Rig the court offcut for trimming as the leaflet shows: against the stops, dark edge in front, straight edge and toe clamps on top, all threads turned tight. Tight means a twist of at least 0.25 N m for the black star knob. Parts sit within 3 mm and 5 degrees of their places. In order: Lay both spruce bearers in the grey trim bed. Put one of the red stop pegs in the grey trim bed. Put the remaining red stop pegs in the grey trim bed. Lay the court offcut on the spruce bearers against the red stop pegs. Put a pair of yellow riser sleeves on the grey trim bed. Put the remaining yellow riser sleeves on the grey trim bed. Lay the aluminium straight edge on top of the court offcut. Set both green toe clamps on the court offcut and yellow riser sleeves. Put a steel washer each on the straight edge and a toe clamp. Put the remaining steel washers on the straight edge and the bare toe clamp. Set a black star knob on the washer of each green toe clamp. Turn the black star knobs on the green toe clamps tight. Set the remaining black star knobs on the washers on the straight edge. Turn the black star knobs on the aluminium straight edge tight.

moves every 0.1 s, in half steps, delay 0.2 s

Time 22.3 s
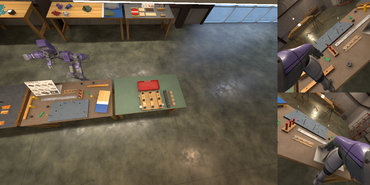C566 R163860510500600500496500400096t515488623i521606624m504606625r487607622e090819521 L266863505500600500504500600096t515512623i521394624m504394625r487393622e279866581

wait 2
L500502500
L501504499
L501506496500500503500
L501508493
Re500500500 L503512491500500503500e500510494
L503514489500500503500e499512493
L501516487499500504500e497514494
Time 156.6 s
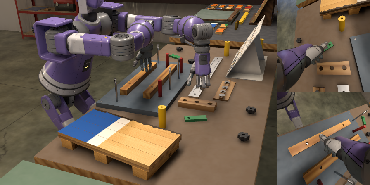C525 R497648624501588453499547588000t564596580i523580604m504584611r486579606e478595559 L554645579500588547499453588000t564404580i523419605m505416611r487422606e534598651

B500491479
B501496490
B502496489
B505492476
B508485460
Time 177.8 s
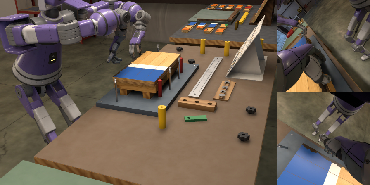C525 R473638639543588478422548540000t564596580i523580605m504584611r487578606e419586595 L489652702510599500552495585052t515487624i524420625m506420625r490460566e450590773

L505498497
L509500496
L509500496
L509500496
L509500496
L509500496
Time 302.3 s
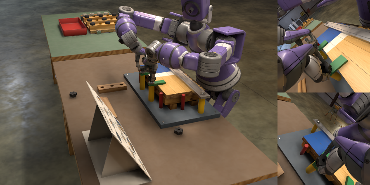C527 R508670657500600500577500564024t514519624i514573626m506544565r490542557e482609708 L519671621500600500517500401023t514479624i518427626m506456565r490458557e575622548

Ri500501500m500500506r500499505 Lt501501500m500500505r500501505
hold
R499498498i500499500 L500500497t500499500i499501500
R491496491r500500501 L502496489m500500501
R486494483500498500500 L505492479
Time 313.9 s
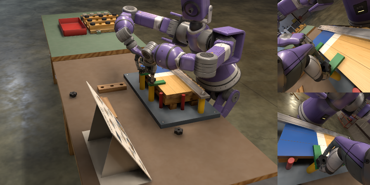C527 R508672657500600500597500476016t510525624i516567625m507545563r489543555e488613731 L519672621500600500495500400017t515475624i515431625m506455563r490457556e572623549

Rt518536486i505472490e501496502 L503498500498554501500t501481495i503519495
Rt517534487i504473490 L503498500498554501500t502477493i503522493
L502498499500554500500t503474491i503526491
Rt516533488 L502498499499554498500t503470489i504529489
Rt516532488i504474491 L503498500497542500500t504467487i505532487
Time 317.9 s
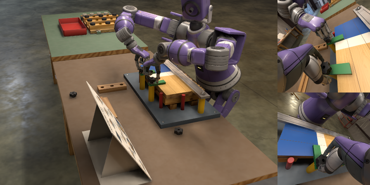C527 R508672657500600500597500477017t514524625i515567625m507545563r489543555e488613731 L520672621501600500575499434036t515488624i515418626m506457574r490460566e582614545

L498498501500460503500t500490500i500510500
L498500501500486500500t500488500i500512500
Lt500489500i500512500
L500500500t500490500i500506500
Lt500500499i500504499
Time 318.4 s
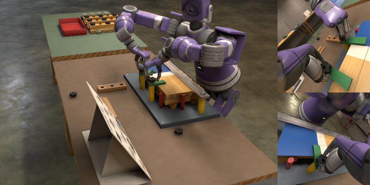C527 R508672657500600500597500477017t514524625i515567625m507545563r489543555e488612730 L519672621500600500597500476024t515480624i515427626m506457574r490460566e577612548

Lt501489497i502516496m500500498r500500498
Lt503478492i504527490m500500497r500500497
Lt504471490i505532487m500500497
Lt504468488i505533485m500500497r500500497
Lm500500497r500500497
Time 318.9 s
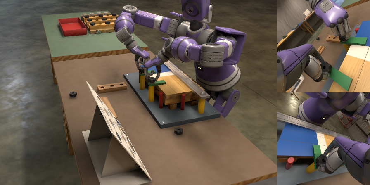C527 R508672657500600500597500477017t514524625i515567625m507545563r489543555e488612730 L519672621500600500597500476015t515475623i516433625m507457572r490460564e577612548

Li506532486m500500497
Lt503471489i506531487m500500497r500500497
L502500499500508500500t502479493i504523491m500500497
L502500499500526500500t501488497i503516495m500500497r500499497
L502500499500542500500t500489497i502514496m500500497r500499497
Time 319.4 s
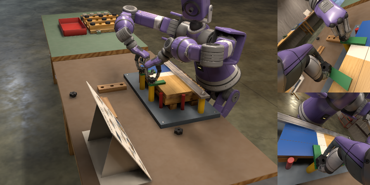C527 R508672657500600500597500477017t514524625i515567625m507545563r489543555e488612730 L519672621500600500597500475014t515474624i515433625m507456567r490460560e577612548

L503500500500550500500t499486496i503518494m500500497
L501500502500552500500t499482495i504522493m500499498r500499499
L501498502500552500500t499479494i505526491r500498499
L501498502503552500500t499475492i505529489m500499499
L502500503503552500500t499472490i505532487e497508500
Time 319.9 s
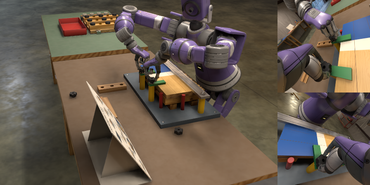C527 R508672657500600500597500477017t514524625i515567625m507545563r489543555e488612730 L519672621500600499580500440015t518474623i515432625m507456563r490458556e581612546

L504500502500552500500t499471488i506533485
L504500502500554500500
L504498502500554500500t497471489
L504498502500554500500
L505498504500546500500t496468488i507537484
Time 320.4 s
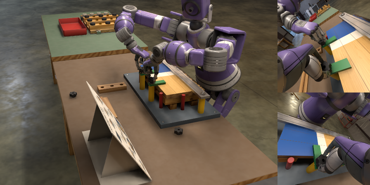C527 R508672657500600500597500477017t514524625i515567625m507545563r489543555e488612730 L519672621500600500546501411014t520473623i515432625m507455562r490457556e580615546

L507498503499528498500
Lt493468487
Lt491467487i507538483
L508500504t491469488i507537484
L503500500500500500500
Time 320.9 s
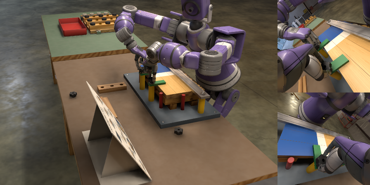C527 R508672657500600500597500477017t514525625i515568626m507545563r489543555e488612730 L519672621500600500523500403013t522472624i515432625m507455562r490457556e576620547

Lt490469487
hold
Lt489468487i507538483
L500500500500500500500
hold
hold
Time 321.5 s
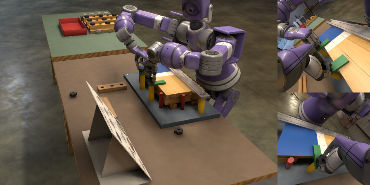C527 R508672657500600500597500477017t514524625i515567625m507545563r489543555e488612730 L519672621499600501524501403014t522473624i515433626m507455562r490457556e577620547

Lt488468487
Rt512525492i502481494 Lt492473490i505532487
Rt505510498i501493498 Lt495490498i502513497
Rt500499500i500501500 Lt500501500i499500500
Ri500501500 Lt499501500i499499500
Rt501498500i500502500 Lt499501500i500498500
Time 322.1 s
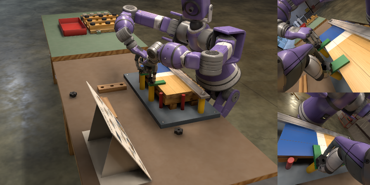C527 R508672657500600500597500477017t513524625i515568625m507545563r489543555e488612730 L518672621499600501526501403014t522473624i517433626m507455562r490457556e577620547

Rt502498500i500502500 Lt499502500i500498500
Rt502495500i500505500m500500501r500500501 Lt498505500i500496500m500500501r500500501
Rt503491500i500511500m500499505r500499505 Lt495511500i501490499m500501506r500502505
Rm500498507r500499506 Lt493512500i501488499r500501505
Rt501496500i500505500m500498508r501499505 Lt495507500i501493499m500500506r500501505
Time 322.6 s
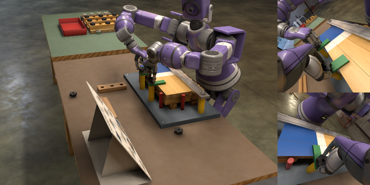C527 R508672657500600500597500475023t513520625i515571626m507545563r489543555e488612731 L519672621499600501525501403020t522477624i514429626m507455562r490457556e577620547

Rm500500506r501499505 Lt497502500i500499500m500500506r500501505
Rt500501500i500499500r500499504 Lt499499500m500500506r500501505
Rm500501502r500499504 Lr500501504
hold
hold
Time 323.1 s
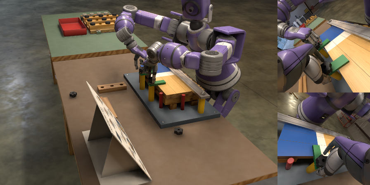C527 R508672657500600500597500475033t515513625i515580626m507543573r490541564e488612731 L519672621499600501524501403033t516487624i515420625m507456572r490459564e577620547

hold
hold
R499502498
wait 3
R500476500500502500500 L504478499499506498500
R495456496500506500500 L509458496499508498500
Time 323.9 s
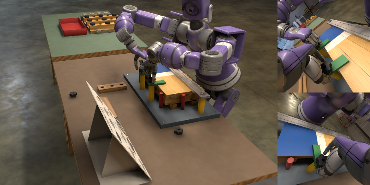C527 R508672656500600500597500475033t515514625i515580626m507544574r490540566e488612731 L519672621499600501524501403033t516486624i515420625m507456574r490460566e577620547

R477456477500522500500 L518448473
R456472458500542500500 L527452444e549484480
R440494442500556500500e495490486 L535474414500498500500e577492470
R433512439500562500500e494492485 L542504400t500501500i500499500
R423520439500566500500e494490485 L543526394
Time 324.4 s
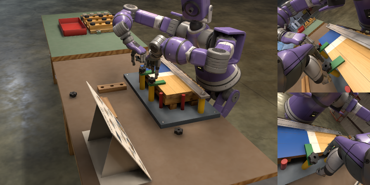C527 R501664651500600500589500455033t515514625i515580626m507544574r490540566e488610730 L523662613500600500521500402033t516486624i515420625m507456574r490460566e582617545

R418528443500568500500t500499500i500501500e492502481 L543548394
R414524448498568501500e494498485 L540552396499498498500
R413524456498566501500e493496480 L542554400t500501500i500499500
R409522461498566501500e494492477 L543552401
R403524466500568503500 L544554399t500502500i500499500
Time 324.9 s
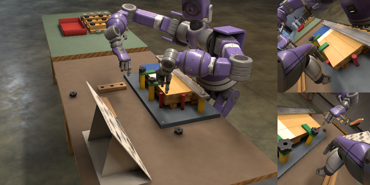C527 R481669636501600500549500413033t515514625i515580626m507544574r490540566e486609725 L534671586500600500523500403034t516487624i515419625m507456574r490460566e604622539

R403524473500568503500 L541552398
R401524481500568503500t500499500i500501500e492504479 L541552398499498498500i500499500
R402524489500568503500e492512481 L539552406
R403526495500568503500e491510477 L535554417
R405526501498568501500e491514477 L521550446497500500500
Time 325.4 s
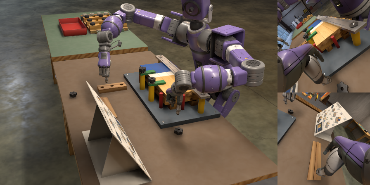C527 R456675628501600500491500400034t515513625i515581626m507544574r490540566e484608719 L546685559500600501523500403036t515488624i515418625m507456574r490460566e619628540

R407524507498566501500e492512474 L510540476
R411524516501566502500e490516472 L504524495
R415524521501568502500e492518474
R420524525501568502500e493512469
R426524527501566502500t500499500i500501500
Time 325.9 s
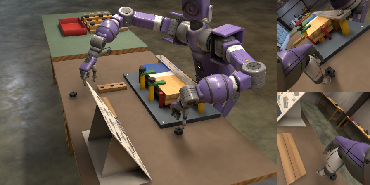C527 R432681630501600500435500424035t515513625i515581626m507544574r490540566e482612712 L550695550501600500523499403036t515489624i515418625m507456574r490460566e621631540

R431524534500566503500e493520469 Le500502500
R438526536501566502500e495528472
R442526539501568502500e494522460 Le497496500
R448526537501564502500e497516453
R462532529501546502500
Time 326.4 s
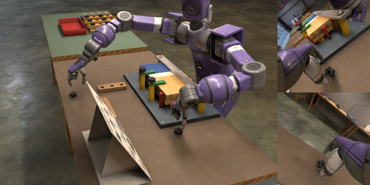C527 R414687638501600499404501474036t515512625i515582626m507544574r490540566e480617704 L550695550501600499523499403036t515489624i515418625m507456574r490460566e621631540

R478538518501526502500 L500502500
R492524506501510502500
hold
R500500500
hold
